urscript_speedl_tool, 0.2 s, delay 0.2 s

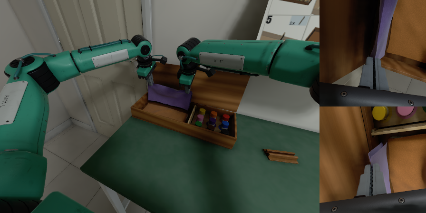R 137 308 554, 15 94 31, -39 35 -85, 2. L -47 308 641, 15 94 31, -40 34 -85, 2. Base. Head 22 36. Camera 462, 0 59 81, 100 0 0

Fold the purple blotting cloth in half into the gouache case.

speedl(in_tool([0.009, 0.001, -0.004, 0.00, 0.00, 0.00]), a=5) # right
rq_move(250) # right
speedl(in_tool([0.014, 0.001, -0.003, 0.00, 0.00, 0.00]), a=5) # left
rq_move(253) # left
set_base([0.000, 0.000, 0.00])
set_head([0.00, 0.00])
